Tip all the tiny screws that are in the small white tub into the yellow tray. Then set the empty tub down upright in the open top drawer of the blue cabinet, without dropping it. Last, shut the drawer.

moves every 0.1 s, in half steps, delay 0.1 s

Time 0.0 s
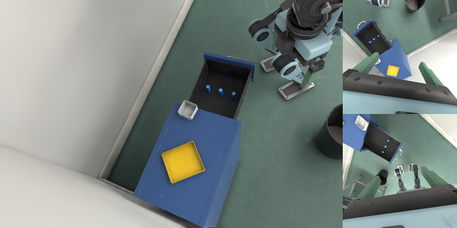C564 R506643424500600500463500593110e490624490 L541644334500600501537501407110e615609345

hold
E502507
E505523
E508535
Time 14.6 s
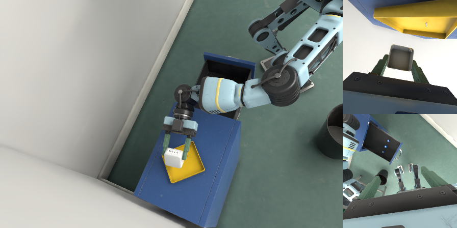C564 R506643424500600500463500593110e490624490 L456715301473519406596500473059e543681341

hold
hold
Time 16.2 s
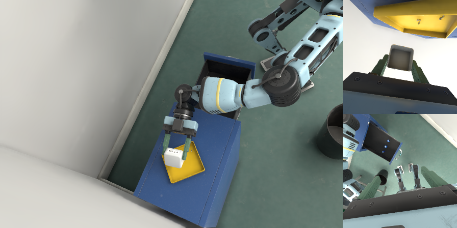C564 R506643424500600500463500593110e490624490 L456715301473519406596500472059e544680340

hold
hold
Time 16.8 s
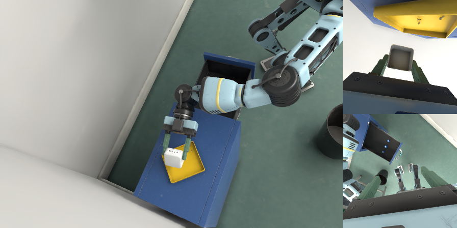C564 R506643424500600500463500593110e490624490 L456715301473519406596500472059e544680340

L503500504500502496500
L505500507500504491500
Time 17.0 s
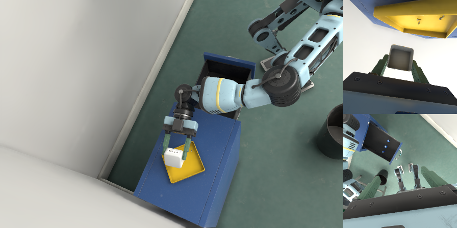C564 R506643424500600500463500593110e490624490 L456715301473519406596500472059e544680340

L509498513501506485500
L511498519502510479500
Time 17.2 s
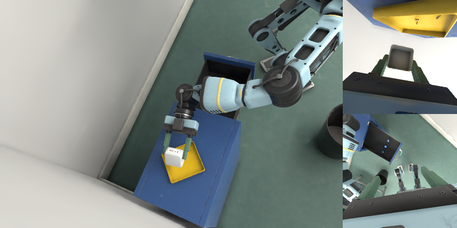C564 R506643424500600500463500593110e490624490 L457715302472520406596497471059e544680339

L514500522502514474500
L517502524502516470500
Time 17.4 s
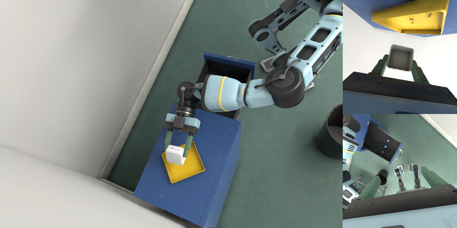C564 R506643424500600500463500593110e490624490 L458714304470523407594490467059e546678338

L518500527503516468500e520474481
L517502529503516468500e516472486
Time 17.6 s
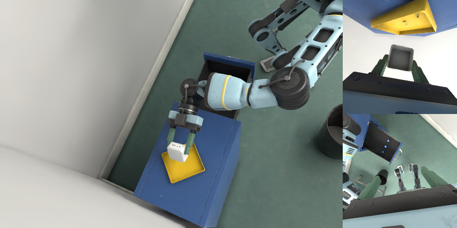C564 R506643424500600500463500593110e490624490 L460715307467528410589477460059e550675335

L518502527503518468500
L518504527503518466500
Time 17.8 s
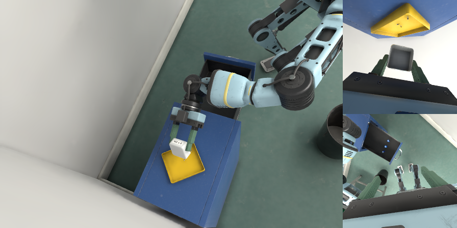C564 R506643424500600500463500593110e490624490 L462715310464533413583467454059e552673333

L518502527503516466500
L517502529503516468500
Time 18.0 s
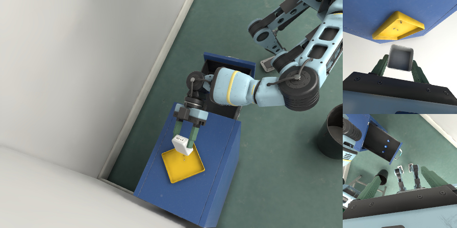C564 R506643424500600500463500593110e490624490 L464715312463537415577460449059e553672332

L518502527503516468500
L518504527503516468500
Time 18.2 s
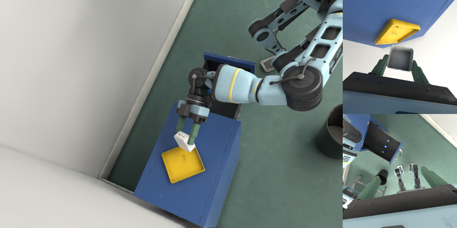C564 R506643424500600500463500593110e490624490 L466715316463543418568452444059e554670331

L517502529503516468500e506478496
L517502529503516468500e503476499
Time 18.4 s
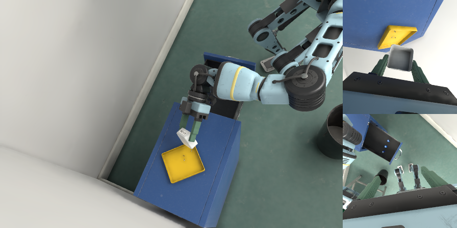C564 R506643424500600500463500593110e490624490 L468716320463549421555443439059e555667330

L517504529503516468500e503482499
L518506527504516469500e503484499
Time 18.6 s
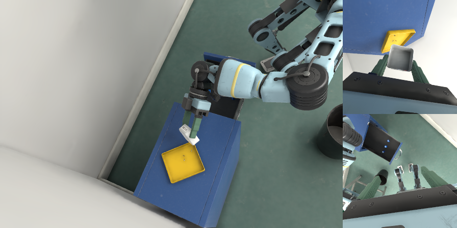C564 R506643424500600500463500593110e490624490 L469716322464553423547439436059e555666330

L518508527503516468500
L520508528503516466500
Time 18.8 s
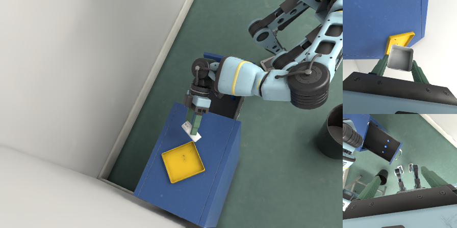C564 R506643424500600500463500593110e490624490 L471716325466559426535435432059e556664330

L519508529503516466500
L517506529503518468500
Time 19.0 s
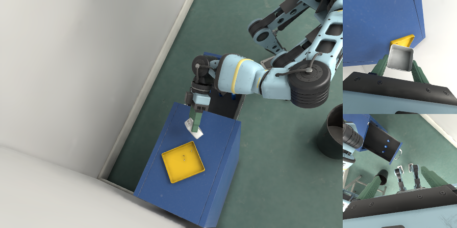C564 R506643424500600500463500593110e490624490 L474717328469564429522432430059e556663331

L517506529503518468500
L519506529503516468500
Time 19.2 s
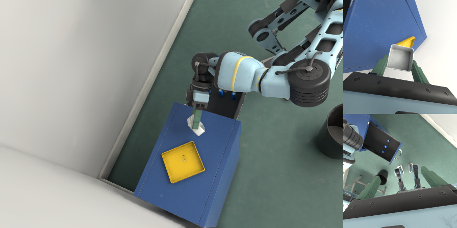C564 R506643424500600500463500593110e490624490 L476718332473569433505431428059e555661331

L519508529503516468500e488488510
L519508529503516468500e488484512
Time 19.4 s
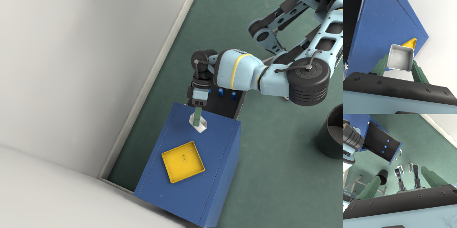C564 R506643424500600500463500593110e490624490 L478719335478573435493432427059e554660332

L520506528503516468500
L520508528503516468500
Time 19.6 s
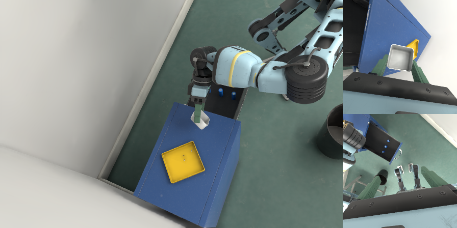C564 R506643424499600500463500593110e490624490 L480719339483576437480435427059e552659333

L520508528503516468500
L520508528503516466500
